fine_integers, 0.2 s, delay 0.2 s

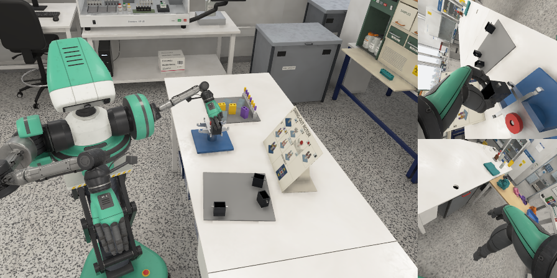R 556 -43 454, 0 0 -100, 100 0 0, 96, tips 15 -12 123, 21 106 124, 4 106 125, -13 107 122, -28 104 102. L -114 675 178, 10 35 -93, -96 27 0, 33, tips 15 -22 124, 24 -70 126, 6 -70 125, -10 -43 56, -22 -42 51. Base. Camera 1168 -127 1245, -68 40 -61, 48 88 5
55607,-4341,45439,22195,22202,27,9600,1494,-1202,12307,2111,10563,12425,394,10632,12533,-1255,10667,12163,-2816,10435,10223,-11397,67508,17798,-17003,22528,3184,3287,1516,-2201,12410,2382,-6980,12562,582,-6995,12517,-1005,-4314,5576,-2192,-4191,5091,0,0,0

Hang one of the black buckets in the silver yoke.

55618,-4352,45433,22197,22204,27,9600,1492,-1200,12307,2113,10562,12425,393,10631,12533,-1256,10666,12164,-2816,10434,10224,-11393,67462,13849,-16996,22524,3212,1808,1682,-3945,12015,2273,-6017,12335,542,-6135,12290,-1017,-4342,5563,-2153,-4190,5085,-2,5,-1
